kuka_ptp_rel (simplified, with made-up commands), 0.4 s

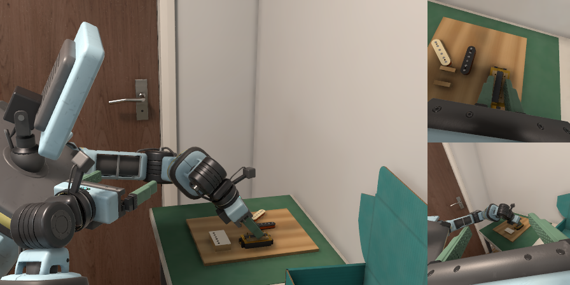R joints 88 42 1 140 -83 68 14, 386 -140 1132, 38 92 -7, 93 -38 3, 110. L joints 108 35 -65 104 -139 99 72, 643 206 851, 59 18 -79, 29 -96 0, 20. Torso joints 266. Camera 599 -1050 1552, -5 94 -35, 100 6 1

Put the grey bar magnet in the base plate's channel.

R: PTP_REL {A1 -0.11, A2 0.00, A3 0.05, A4 0.03, A5 0.01, A6 -0.01, A7 -0.05}
L: PTP_REL {A1 2.58, A2 0.09, A3 0.47, A4 -0.56, A5 1.69, A6 2.66, A7 0.97}
L: GRIP(23.2)
